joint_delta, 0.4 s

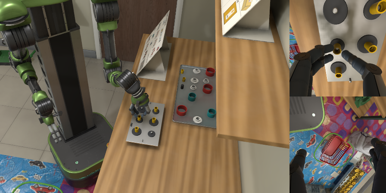R joints 1 -46 126 0 -100 -1, 173 -220 687, 34 0 -94, 94 0 34, 126, tips 0 -75 146, 12 74 147, -12 74 147. L joints -16 5 126 -32 -102 -142, 474 173 905, 0 0 -100, 79 61 0, 15, tips 0 16 146, 12 -16 147, -12 -16 147. Torso joints 560. Base. Camera 1244 -374 2012, -56 42 -72, 57 82 3

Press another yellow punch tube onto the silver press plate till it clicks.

Ri500500500m500500500 L500495494502509506485t500489500i500510500m500509501 B500500500
